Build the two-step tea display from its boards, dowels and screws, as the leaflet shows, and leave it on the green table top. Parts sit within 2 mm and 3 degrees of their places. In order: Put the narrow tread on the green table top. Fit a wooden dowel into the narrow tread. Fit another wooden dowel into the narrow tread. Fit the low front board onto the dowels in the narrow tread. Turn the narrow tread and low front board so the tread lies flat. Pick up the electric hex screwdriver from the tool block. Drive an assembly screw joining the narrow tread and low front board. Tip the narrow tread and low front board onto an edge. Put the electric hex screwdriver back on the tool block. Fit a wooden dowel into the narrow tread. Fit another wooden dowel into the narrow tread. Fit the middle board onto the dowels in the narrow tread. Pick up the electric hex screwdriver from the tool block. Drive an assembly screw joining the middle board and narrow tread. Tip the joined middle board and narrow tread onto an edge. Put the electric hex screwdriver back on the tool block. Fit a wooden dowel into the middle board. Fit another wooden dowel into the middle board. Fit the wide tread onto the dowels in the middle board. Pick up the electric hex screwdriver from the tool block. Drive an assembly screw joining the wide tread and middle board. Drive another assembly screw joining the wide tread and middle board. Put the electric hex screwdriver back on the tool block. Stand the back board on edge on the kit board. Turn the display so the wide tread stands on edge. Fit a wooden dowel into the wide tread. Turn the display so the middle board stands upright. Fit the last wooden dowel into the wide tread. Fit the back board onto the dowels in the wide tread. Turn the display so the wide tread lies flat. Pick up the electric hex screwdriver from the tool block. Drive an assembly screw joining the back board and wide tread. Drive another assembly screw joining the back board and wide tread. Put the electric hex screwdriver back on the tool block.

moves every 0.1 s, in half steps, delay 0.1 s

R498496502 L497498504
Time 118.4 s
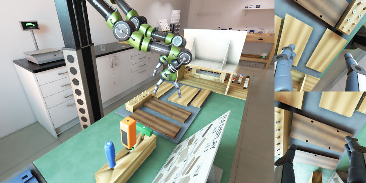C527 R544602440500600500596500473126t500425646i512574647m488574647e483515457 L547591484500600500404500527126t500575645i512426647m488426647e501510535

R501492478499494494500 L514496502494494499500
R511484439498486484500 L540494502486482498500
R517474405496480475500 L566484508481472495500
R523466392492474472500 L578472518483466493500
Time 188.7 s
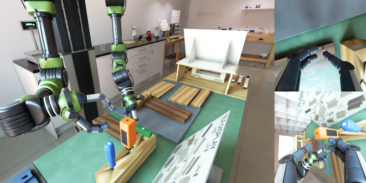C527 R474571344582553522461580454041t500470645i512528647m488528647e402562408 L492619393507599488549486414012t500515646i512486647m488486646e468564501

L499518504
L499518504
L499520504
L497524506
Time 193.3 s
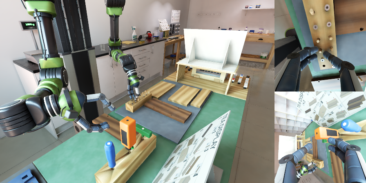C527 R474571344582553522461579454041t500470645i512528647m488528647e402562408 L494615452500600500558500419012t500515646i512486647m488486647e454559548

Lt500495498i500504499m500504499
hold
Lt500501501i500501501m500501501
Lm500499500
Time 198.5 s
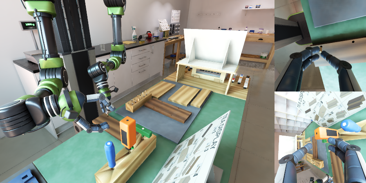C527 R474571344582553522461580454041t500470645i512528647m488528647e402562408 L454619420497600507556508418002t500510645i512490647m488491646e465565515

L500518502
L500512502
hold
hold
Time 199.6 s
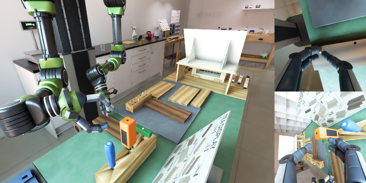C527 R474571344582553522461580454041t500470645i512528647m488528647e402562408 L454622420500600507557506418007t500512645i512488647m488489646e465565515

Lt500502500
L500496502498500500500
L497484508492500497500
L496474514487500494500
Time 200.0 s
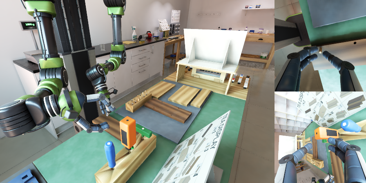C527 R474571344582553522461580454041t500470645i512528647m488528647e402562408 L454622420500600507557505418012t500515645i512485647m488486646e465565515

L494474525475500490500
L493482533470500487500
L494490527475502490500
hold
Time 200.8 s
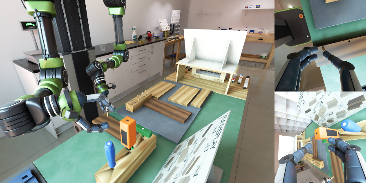C527 R474572344582553522461580454041t500470645i512528647m488528647e402562408 L453618424508599489556487418013t500515645i512485647m488486646e469564526

hold
hold
hold
L500506502
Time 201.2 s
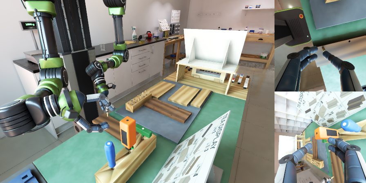C527 R474571344582553522461579454041t500470645i512528647m488528647e402562408 L453618425508599489556486418013t500515645i512485647m488486646e469564526

L500512502
L499516504
L499518504
L499520504
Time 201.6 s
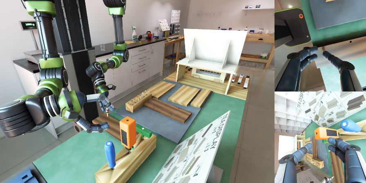C527 R474571344582553522461580454041t500470645i512528647m488528647e402562408 L453619425508599489556486418013t500515645i512485647m488486646e469564526

L499522506
L497526506t500501501
L497528506
L497526506502498500500t500501502
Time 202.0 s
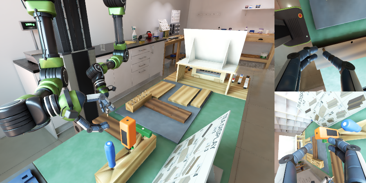C527 R474571344582553522461579454041t500470645i512528647m488528647e402562408 L453621424508599487556485418012t500515644i512485647m488486646e469564526

hold
Lt500502503
hold
Lt500503503
hold
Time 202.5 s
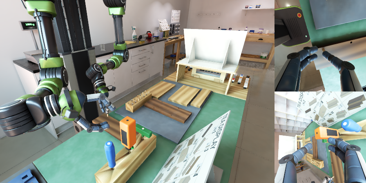C527 R474571344582553522461579454041t500470645i512528647m488528647e402562408 L453621424509599486557483419012t500514645i512485647m488486646e469564526

Lt500503503
R499500506500498500500t500503500i500497500m500497500 L499524506t500506503i500498499m500497500
R504508539505490505500t500509498i500493498m500492498 L499514506t500507503
R510518578510480512500t500502500i500498500m500498500 L499498504t500510503i500496500m500496500
R520524604514472516500t500510497i500491498m500491498 L503470507501498504500t500520502i500488500m500489500
R529526612513470518500t500497501i500502501m500502501 L509442507497494508500t500526500i500481500m500481500
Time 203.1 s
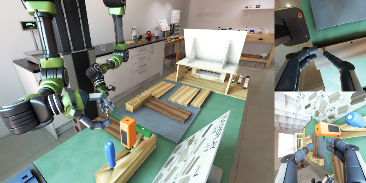C527 R475573350579555528461580454031t500476644i512524646m488523646e402563410 L453621425509599488556485419018t500518646i512483646m488483646e469565527

R542524612513468518500 L517436519488484510500t500523498i500477500m500477500
R550522611513468520500t500495502 L524450528481474515500t500511498
R559520606511470520500 L529462533477470519500i500491500
R563520603511470520500m500501500 L532470531475468518500t500499500
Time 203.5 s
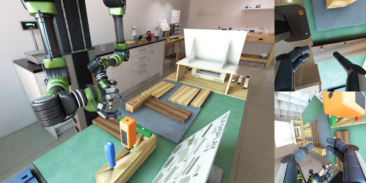C527 R482578370565560547460579453034t500474645i512525646m488525647e404564415 L456612427504598482564484425066t500544646i512461647m488461647e471564531

R566518599509470520500 L534472531475468518500
R566516597509470520500 L532474529475468518500
R566514599507472521500 L532474529475468520500
R565514601507472521500 L530476529475468520500
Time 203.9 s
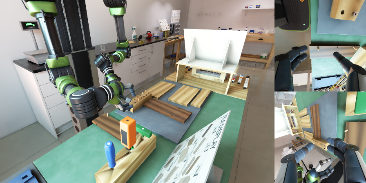C527 R493582389546564561459577450035t500474645i512525647m488525647e409563415 L461606432497594467580482442068t500544646i512458647m488458646e473561543

R567512601505472521500 L530476529473470520500
R567512601505470521500 L530478527473470520500
R572510600503470521500 L532480527472470522500
R574508596501472520500 L531482525474472522500
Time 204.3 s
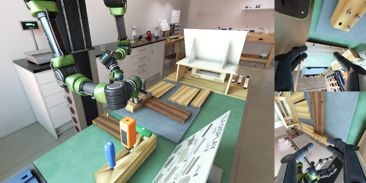C527 R505584407525567570459573445035t500474645i512525647m488525647e417561414 L467602437493587451591486462068t500543646i512458647m488458646e474557555

R579506593501472522500 L531482525474472522500
R584506588499470522500 L529482525472472522500
R593504581499470522500 L531484525472472524500
R592502571497472520500 L529484523472472524500
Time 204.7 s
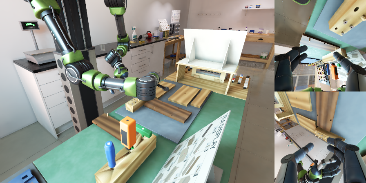C527 R519586425501568573460567438035t500474645i512525647m488525647e434555412 L473598441491576436598495481068t500543646i512458647m488458646e472552565

R564500546498482514500 L529486521474472524500
L529486521474474524500
R501498504 L527488520474474524500
L525488520472474522500
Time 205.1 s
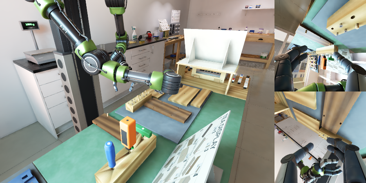C527 R532587434485568572462563432035t500474645i512525647m488525647e453544411 L480595445493561421599511499068t500543646i512458647m488458646e464545574

L526490518472472522500
L528490516472472524500
L530492517474474526500
R500500500 L530492517474474526500
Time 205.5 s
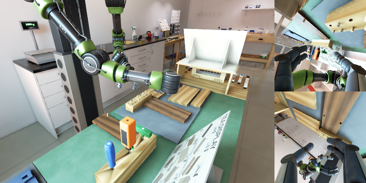C527 R531586434485568572462563432035t500474645i512525647m488525647e452544411 L485593448499546411596527513068t500543646i512458647m488458646e456542578

L528492516474474524500
L526492516474474524500
L526494514474474524500
L526494514474472524500
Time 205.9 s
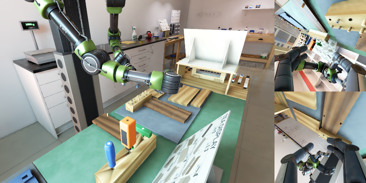C527 R532586434485568572462563432035t500474645i512525647m488525647e453544411 L490591450507533406588542521068t500543646i512458647m488458646e448540578

L526496514474472524500
L526496514472472524500
L526496514472474524500
L526496512472474524500
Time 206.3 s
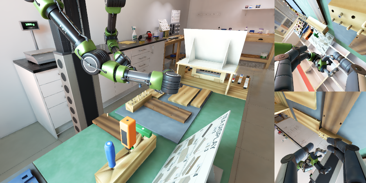C527 R532586434485568572462563432035t500474645i512525647m488525647e453544411 L496590452519519404576559527068t500543646i512458647m488458646e442540577

L526496512474474524500
L527498510474472524500
L526498512474472524500
L527498510472472522500
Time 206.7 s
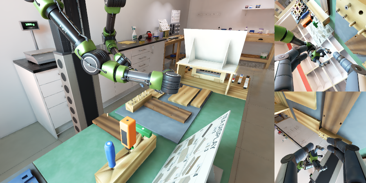C527 R531586434485568572462563432035t500474645i512525647m488525647e453544411 L501589455533507406561575527068t500543646i512458647m488458646e439540575

L527498510472474522500
L527500510472474522500
L527498510472472524500
L525500508472472524500
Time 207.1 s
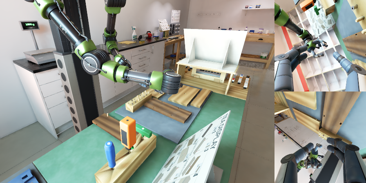C527 R532587434485568572462563432035t500474645i512525647m488525647e453544411 L507589457548497412545587522068t500543646i512458647m488458646e440541574

L527500508474472522500
L527500508474472522500
L527500508472472522500
L527500508472472522500
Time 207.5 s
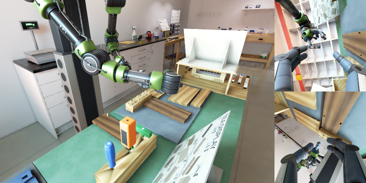C527 R532586434485568572462563432035t500474645i512525647m488525647e453544411 L513589459564491423528595513068t500543646i512458647m488458646e444543573

L527500508472472522500
L527500508473474520500
L517500505482482513500
hold
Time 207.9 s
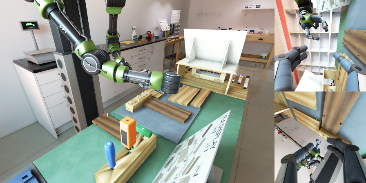C527 R532586434485568572462563432035t500474645i512525647m488525647e453544411 L519589460577489437513599499068t500543646i512458647m488458646e447546571

L500500500498498502500
hold
hold
L496498499
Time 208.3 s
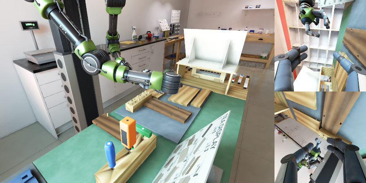C527 R532586434485568572462563432035t500474645i512525647m488525647e453544411 L520589461580489441510599495068t500543646i512458647m488458646e447546570

hold
R496498497
R495498495
hold
hold
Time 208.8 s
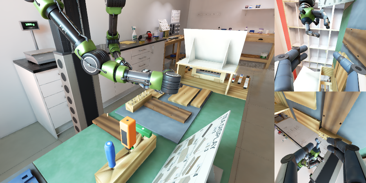C527 R531586434485568572462563432035t500474645i512525647m488525647e452544410 L520589461580489441511599495068t500543646i512458647m488458646e447546570

hold
L510500503491490507500
L519500505479480515500
L530502505473474520500
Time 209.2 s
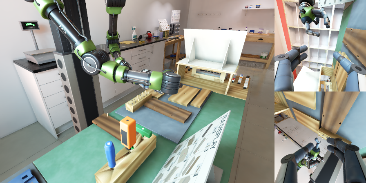C527 R531586433485568572462563432035t500474645i512525647m488525647e452545410 L521589461582489444508599493068t500543646i512458647m488458646e447547569

L530502505471472520500
L531502507471472520500
L532502505470472522500
L531502507470472522500
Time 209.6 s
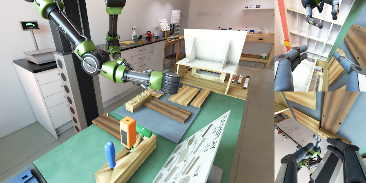C527 R531586433485568572462563432035t500474645i512525647m488525647e452545410 L527590462590491458500597477068t500543646i512458647m488458646e447549566

L532502505470472522500
L532502505471472520500
L534502503471474520500
L536502503471474520500
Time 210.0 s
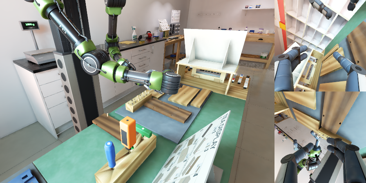C527 R531586433485568572462563432035t500474645i512525647m488525647e452545410 L534591464598498478492590457068t500543646i512458647m488458646e446553559

L536502503471474520500
L536502503470472522500
L536504503470472522500
L538504504470474522500
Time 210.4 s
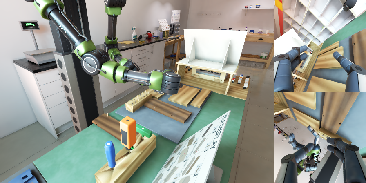C527 R531586433485568572462563432035t500474645i512525647m488525647e452545410 L540592465599507492490580441068t500543646i512458647m488458646e446555553

L538504504471474520500
L540504504471474520500
L540504502471472520500
L540506502468472521500
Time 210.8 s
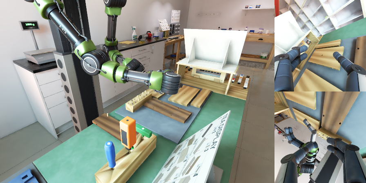C527 R531586433485568572462563432035t500474645i512525647m488525647e452545410 L547593466598520506491566426068t500543646i512458647m488458646e446558546

L540506502470474522500
L542506502470474522500
L544504501470474522500
L544506501470474522500
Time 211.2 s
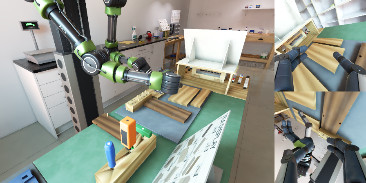C527 R531586433485568572462563432035t500474645i512525647m488525647e452545410 L555595466592536517497550414068t500543646i512458647m488458646e448561537

L544508501470474522500
L544508501472472522500
L544508501472472522500
L547508499472474522500
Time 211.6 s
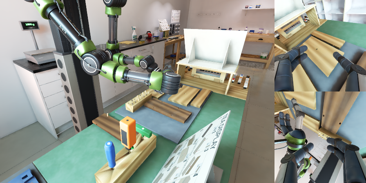C527 R531586433485568572462563432035t500474645i512525647m488525647e452545410 L565597467581554525508532406068t500543646i512458647m488458646e455564526

L547508499472474522500
L549508499472472524500
L549510499472472524500
L549510499472472524500
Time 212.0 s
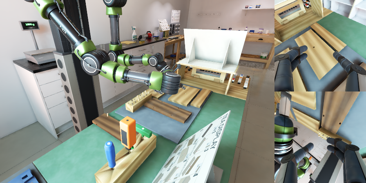C527 R531586433485568572462563432035t500474645i512525647m488525647e452545410 L573599466567569527521517404068t500543646i512458647m488458646e464565518

L549512499474474524500
L551512498474472524500
L551512498474472524500
L551512498476472525500
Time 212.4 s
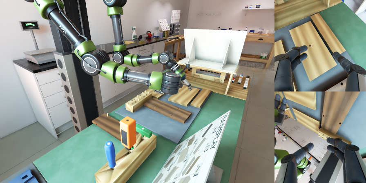C527 R531586433485568572462563432035t500474645i512525647m488525647e452545411 L582603466551583525536506407068t500543646i512458647m488458646e475564512

L551512498476472525500
L551514498476470525500
L551514498476470525500
L551516496478470525500
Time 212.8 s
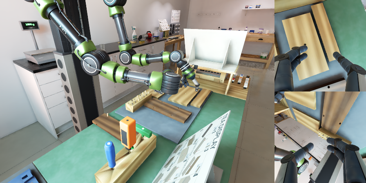C527 R531586433485568572462563432035t500474645i512525647m488525647e452545411 L591605465535592520550499414068t500543646i512458647m488458646e485563508

L553516496478470525500
L553516496478470525500
L553516496478470525500
L553516496478472525500
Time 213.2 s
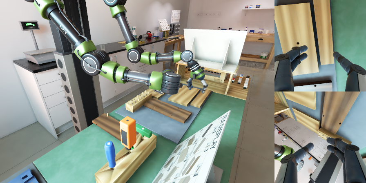C527 R531586433485568572462563432035t500474645i512525647m488525647e452545411 L600609465516598511566498425068t500543646i512458647m488458646e499558504

L549514497480472523500
L533508499487480516500
hold
L500498500498498500500
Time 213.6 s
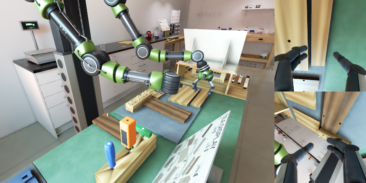C527 R531587433485568571462563432035t500474645i512525647m488525647e452545411 L609612464500600501578500437068t500543646i512458647m488458646e512551502

hold
hold
hold
hold
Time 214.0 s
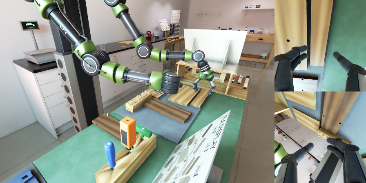C527 R531586433485568572462563432035t500474645i512525647m488525647e452545411 L609612464500600500579500438068t500543646i512458647m488458646e513551502

hold
hold
L496496497
L494496497
hold
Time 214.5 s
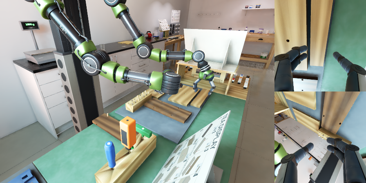C527 R531586433485568572462563432035t500474645i512525647m488525647e452545411 L609612464500600500579500438068t500543646i512458647m488458646e513551502

hold
L498498500
hold
hold
L496520499
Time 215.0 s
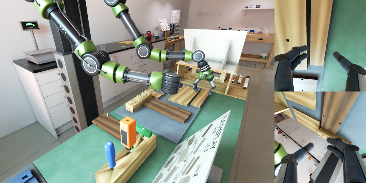C527 R531587433485568572462563432035t500474645i512525647m488525647e452545411 L609612463500600500579500438068t500543646i512458647m488458646e513551501

L496544499
L496558501
L496552499
L496540501
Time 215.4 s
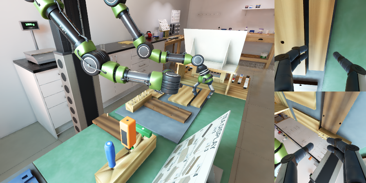C527 R531586433485568572462563432035t500474645i512525647m488525647e452545411 L609620463500600500578500438068t500543646i512458647m488458646e513550501

L496528499
L501514496
L507504493
L512498490
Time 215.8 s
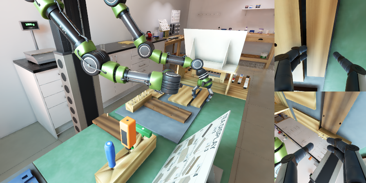C527 R531586434485568571462563432035t500474645i512525647m488525647e452545411 L609625463500600500579500438069t500543646i512457646m488457646e515549500

R498500500 L510498489
L501498496m500501501
L493498503m500501500
L491504507i500502500
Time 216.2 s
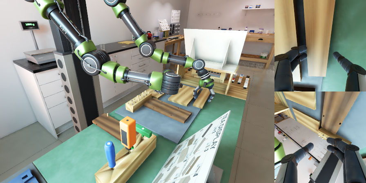C527 R531587433485568572462563432035t500474645i512525647m488525647e452545411 L611625462500600500578500438069t500543646i512457646m488457647e517548500

L491514505
Li500501500
L496506499
hold
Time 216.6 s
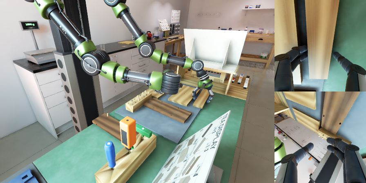C527 R531587434485568572462563432035t500474645i512525647m488525647e452545411 L610627463500600500579500438068t500543646i512458646m488458646e516548500

Lt500496500i500504500m500504500
Lt500489500i500511500m500511500
Lt500488498i500509499m500509499
Lt500473493i500522496m500521496
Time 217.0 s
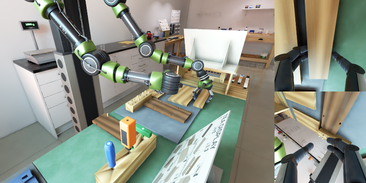C527 R531587433485568572462563432035t500474645i512525647m488525647e452545411 L610627462500600500579500438056t500537646i512463647m488464646e516548500

Lt500460483i500533491m500532491
Lt500458480i500537488m500535488
Lt500456479i500541486m500540486
Lt500457480
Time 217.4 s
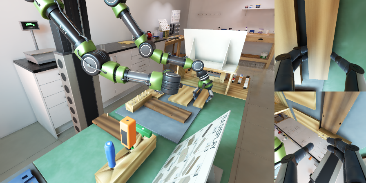C527 R531587433485568572462563432035t500474645i512525647m488525647e452545411 L610627462500600500579500438053t500533644i512463646m488464646e517548500

hold
hold
hold
hold
